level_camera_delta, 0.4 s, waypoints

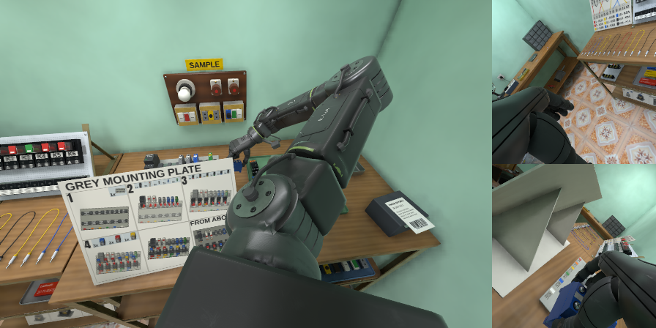R -37 474 502, -22 97 -8, -91 -24 -33, 31, tips 12 9 105, 13 68 105, 5 37 52, -9 36 47, -18 35 43. L -506 245 -214, 0 100 0, 97 0 -26, 81, tips 13 10 103, 18 -89 104, 3 -90 105, -11 -90 102, -24 -88 86. Base. Head -75 43. Camera 1406, 0 68 73, 100 0 0

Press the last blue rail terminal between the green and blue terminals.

R450500540501563502485t502526495i502476495m500500501r500500500l500500500 L500500499500500500500 B500500501
